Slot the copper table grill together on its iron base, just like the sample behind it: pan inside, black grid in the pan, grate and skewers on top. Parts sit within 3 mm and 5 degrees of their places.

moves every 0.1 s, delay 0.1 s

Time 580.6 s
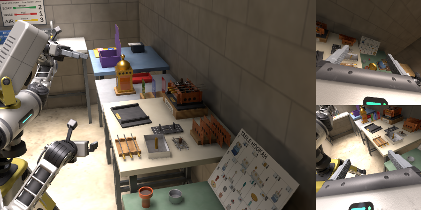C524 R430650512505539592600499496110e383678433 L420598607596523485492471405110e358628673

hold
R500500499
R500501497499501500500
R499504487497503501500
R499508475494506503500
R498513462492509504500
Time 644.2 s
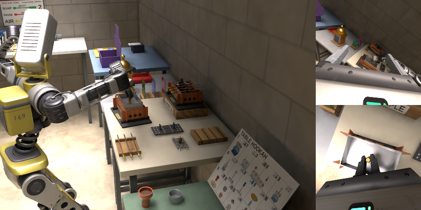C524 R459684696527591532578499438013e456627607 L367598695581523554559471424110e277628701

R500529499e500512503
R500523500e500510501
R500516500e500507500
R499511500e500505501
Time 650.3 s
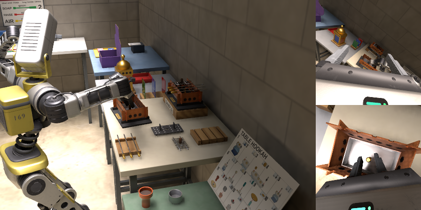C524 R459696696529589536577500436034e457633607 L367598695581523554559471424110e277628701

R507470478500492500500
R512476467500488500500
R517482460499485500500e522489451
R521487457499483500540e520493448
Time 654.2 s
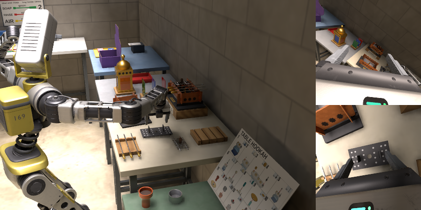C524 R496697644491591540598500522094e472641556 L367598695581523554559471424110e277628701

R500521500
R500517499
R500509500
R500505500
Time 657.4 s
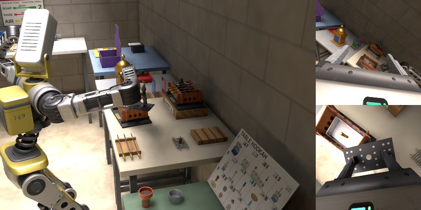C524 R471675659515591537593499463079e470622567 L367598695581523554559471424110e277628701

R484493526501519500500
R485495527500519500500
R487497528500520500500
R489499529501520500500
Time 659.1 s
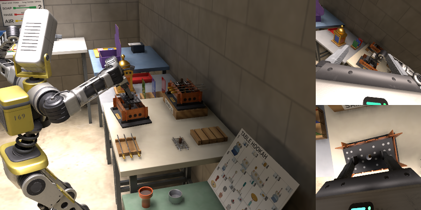C524 R459680696537591515537500407079e447623616 L367598695581523554559471424110e277628701

R500500500500501499500
R500503500
R500510500
R499516500
R499521500
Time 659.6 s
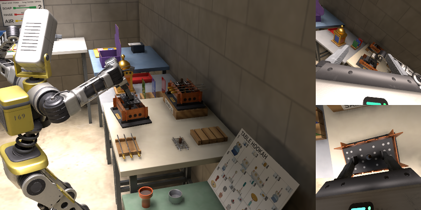C524 R459682696538591515536500407079e447624616 L367598695581523554559471424110e277628701

R500523499
R500523500
R500522500
R499521500
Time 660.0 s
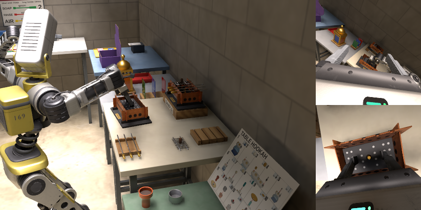C524 R459692696538591515536500407079e447629617 L367598695581523554559471424110e277628701

R500519499
R500516499
R500513500
R500508500
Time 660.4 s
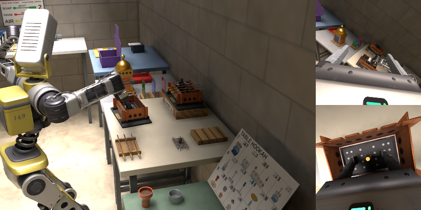C524 R459700696538591515536500407079e447634618 L367598695581523554559471424110e277628701

hold
R500500500
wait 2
R500501500500501500515
hold
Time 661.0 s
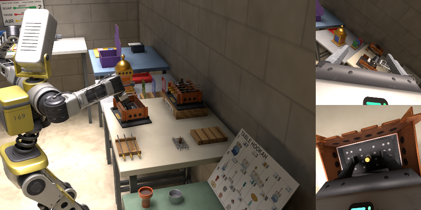C524 R459703696538591515536500407079e447635618 L367598695581523554559471424110e277628701

R499501500500500500500
hold
R500498500
R500496500
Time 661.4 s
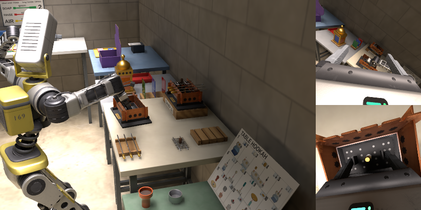C524 R458703696538591514535500406094e447635618 L367598695581523554559471424110e277628701

R500488500
R501475500
R504465496
R509462490500501500500
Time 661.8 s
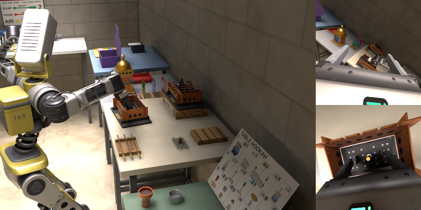C524 R459699696538591514535500407094e447632618 L367598695581523554559471424110e277628701

R517467480500503500500
R527477469500505499500
R533485462500505499460
R536491458500506499460e523487463
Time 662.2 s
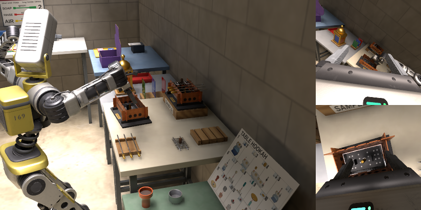C524 R464684690539591514533500406094e454624609 L367598695581523554558471424110e277628701

R537494457500506499460
R537496457499506499479
R538498457500506499500
R538501457500506499500
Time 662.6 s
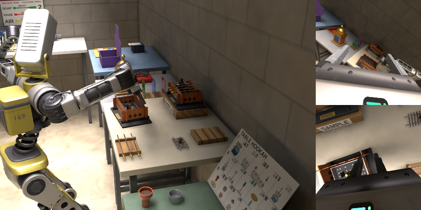C524 R479680672542590511525500403033e463620593 L367598695581523554558471424110e277628701

R537503457500506499500
R537505458500506499500
R537507458500506499500
R537509457499506499500e505504468
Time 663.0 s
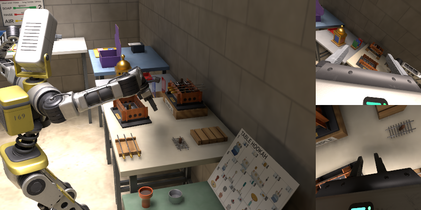C524 R498681651544589507515500401033e469621576 L367598695581523554558471424110e277628701

R536511458500506499500e503503469
R536512458500506499500
R536515459500506499500
R534518461500505499500
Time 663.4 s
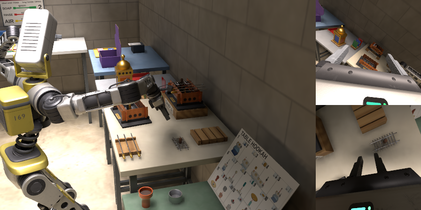C524 R513686633546589503506500400033e471623562 L367598695581523554558471424110e277628701

R529518466500504499500
R521518475500503499500
R513515485500502499500
R506512493
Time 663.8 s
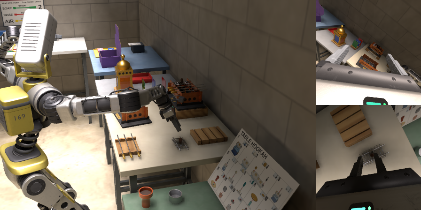C524 R526693618547588500500500400033e471628554 L367598695581523554558471424110e277628701

R502507498500501500500
R500504500
hold
hold
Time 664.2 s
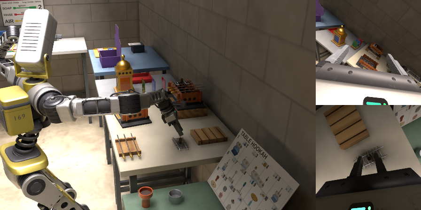C524 R527697616547588499498500400033e471630554 L367598695581523554558471424110e277628701

hold
R498500501
R496500504
R488499510
R480499517
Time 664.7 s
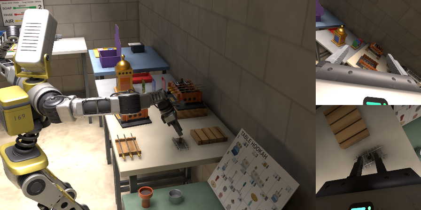C524 R526697617547588499498500400033e471630554 L367598695581523554559471424110e277628701

R476499520e500494512
R477500519500500501500
R484500512
R492500506
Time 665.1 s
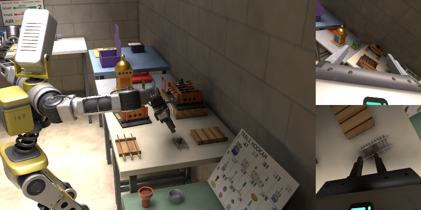C524 R517697625547588499499500400033e471628559 L367598695581523554559471424110e277628701

hold
hold
hold
R502500499
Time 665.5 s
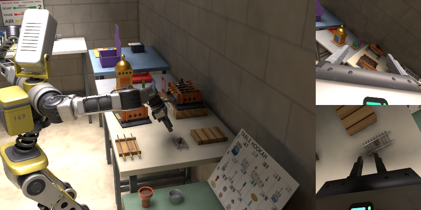C524 R515697626546589499499500400033e471628560 L367598695581523554559471424110e277628701

R504500496
R512501490
R520501484
R523500481
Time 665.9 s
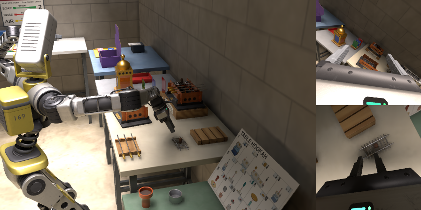C524 R519697623546589499498500400033e471628558 L367598695581523554559471424110e277628701

R522500482501500499500
R515500487
R507500494
hold
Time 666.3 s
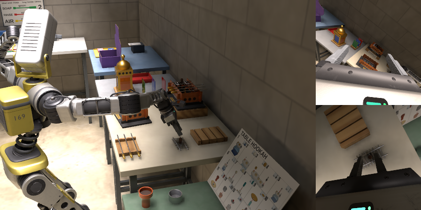C524 R527697617547588500499501400033e471630554 L367598695581523554558471424110e277628701

hold
hold
R501503499
R502508499
R502516499499500500500
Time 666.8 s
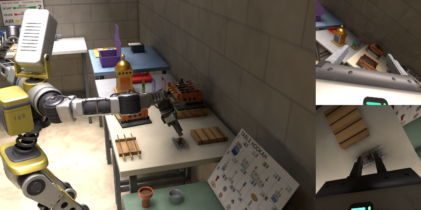C524 R527698616547588500498501400033e471630554 L367598695581523554558471424110e277628701

R502522499
R501521499
R501516500
R500510501
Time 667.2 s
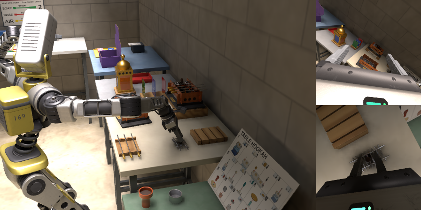C524 R528706616547588499498500400033e472634555 L367598695581523554559471424110e277628701

R500505500e500500501
Re500496502
hold
hold
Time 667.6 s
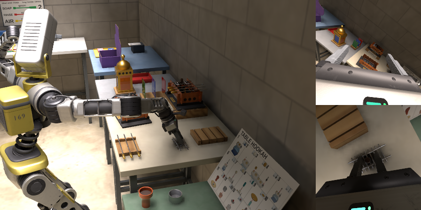C524 R528708616547588499499500400033e472634556 L367598695581523554559471424110e277628701

R500500500500500500466
hold
hold
hold
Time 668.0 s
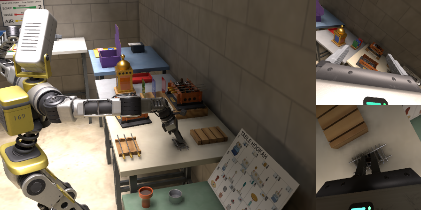C524 R528708616547588499499500400014e472634556 L367598695581523554558471424110e277628701

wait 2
R500498500
R499494501
R494485504500497500500
R487478509500494500500
R477474516500489500500
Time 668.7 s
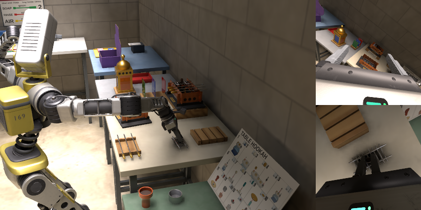C524 R527705617547588500500500400014e472632555 L367598695581523554559471424110e277628701

R467475522500485500500
R462477527500482500500
R461479529500481500500
R461481531500480500500
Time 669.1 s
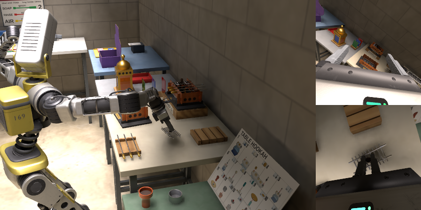C524 R516696624546588508517500401014e471627553 L367598695581523554559471424110e277628701

R462483532500480500500e499489510
R463485532500481501500e499489513
R465485533500481501500e499490515
R466486534500480500500
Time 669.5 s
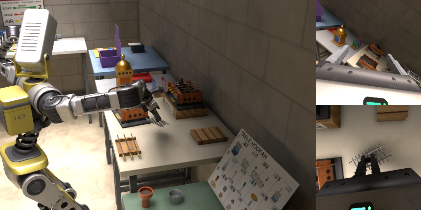C524 R498687639541588522548500412014e470623557 L367598695581523554559471424110e277628701

R467487536500480500500
R468488537500481500500
R470490537500481500500
R471491538501481500500e497497525
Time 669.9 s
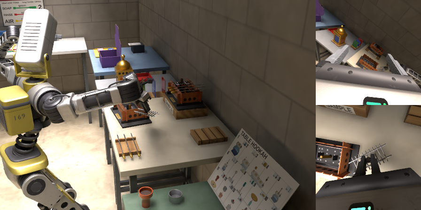C524 R483682654533588533571499430014e470621565 L367598695581523554559471424110e277628701

R472492539501480500500e496498527
R474493540500480500500e495500530
R475494541500481500500e493501532
R476496542500481500500
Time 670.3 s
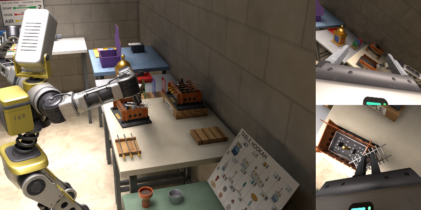C524 R471678671522588541589499454014e468620578 L367598695581523554559471424110e277628701

R477496543501481500500
R479498543501481500500
R480499544501481500500
R482501544500481500500
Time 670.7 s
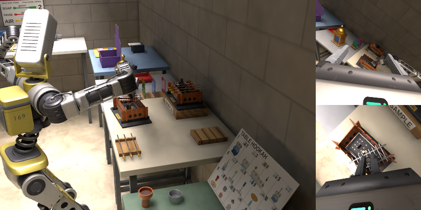C524 R461677690509588546598500480014e464623593 L367598695581523554559471424110e277628701

R484502542500482500500
R487506533501486500500
R491509522501490499500
R497509511501495499500
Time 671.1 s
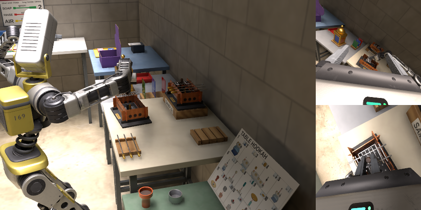C524 R454679707497589546600501506014e455630609 L367598695581523554559471424110e277628701

R499508504
R501505501500500500500
R500502500
hold
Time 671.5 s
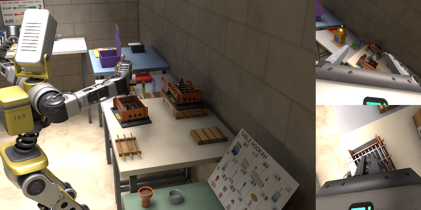C524 R453682710495588547599500511014e453633612 L367598695581523554559471424110e277628701

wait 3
R500500500
R500501500
R501503499
R501505499501500500500
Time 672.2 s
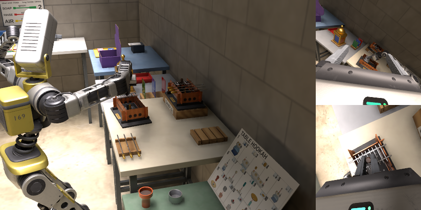C524 R453682710495588547599500511014e453633612 L367598695581523554559471424110e277628701

R501506500
R500506500
R500505500
R500505500
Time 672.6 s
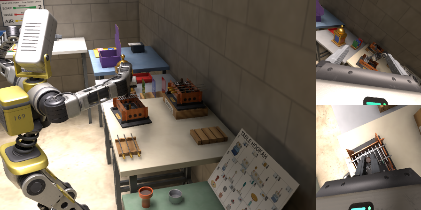C524 R453685710495588547599500511014e454634612 L367598695581523554559471424110e277628701

R500504500
R500502500
hold
hold
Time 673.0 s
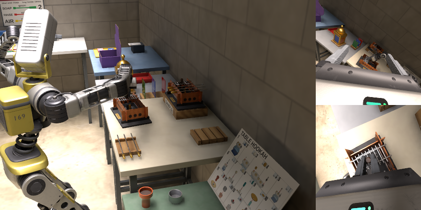C524 R453686710495588547599500511014e454635612 L367598695581523554559471424110e277628701

R500501500500500499520
hold
R500501500500500500500
hold
R500498500
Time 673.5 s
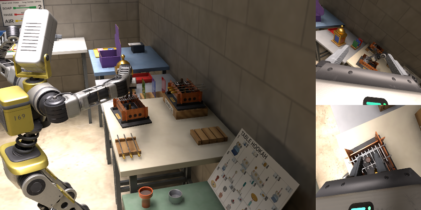C524 R453687710496588547599499511034e454635612 L367598695581523554559471424110e277628701

R500496499
R501492495
R502485489
R504482477499499500500
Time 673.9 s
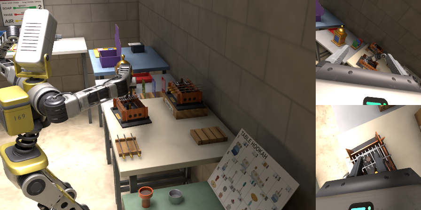C524 R453685709495588547599499511034e454634611 L367598695581523554559471424110e277628701

R506485463
R509490453499499500500
R509495448499499500500
R509497446498498500490
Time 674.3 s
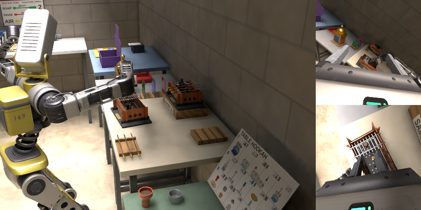C524 R456678695495588547599499512034e463629597 L367598695581523554558471424110e277628701

R509499445e516495449
R510500445498498500500e512496448
R510502445e508498448
R509504445498498500500
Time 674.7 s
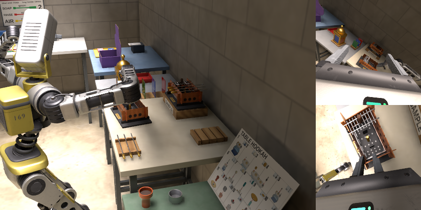C524 R460677672495589545599499514024e470627575 L367598695581523554558471424110e277628701

R509505445
R509506445498498500500
R510508445
R509510446498499501500
